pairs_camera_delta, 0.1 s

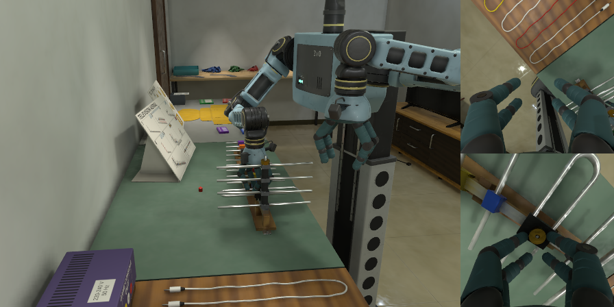R 79 104 1189, 4 95 32, 66 22 -72, 27, tips 18 -21 130, 19 22 131, -19 16 129, -19 -15 129. L 236 9 784, 1 95 33, -82 -18 54, 50, tips 19 33 131, 19 -33 131, -19 -33 131, -19 33 131. Base. Camera 579, -1 -94 -33

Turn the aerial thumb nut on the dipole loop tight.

R: position x=+3 y=+0 z=-2 rotation rx=+0.4 ry=-8.0 rz=-2.2 grip=+1 thumb thumb_x=+0 thumb_y=-1 thumb_z=+1 index index_x=+0 index_y=+1 index_z=+0 middle middle_x=+0 middle_y=+6 middle_z=+3 ring ring_x=+0 ring_y=-5 ring_z=+2 | L: position x=+0 y=+0 z=+0 rotation rx=-0.1 ry=+0.0 rz=+0.0 grip=-1 index index_x=+0 index_y=+0 index_z=+0 middle middle_x=+0 middle_y=+0 middle_z=+0 ring ring_x=+0 ring_y=+0 ring_z=+0 | base forward=+0 left=+0 turn_left=+0.0
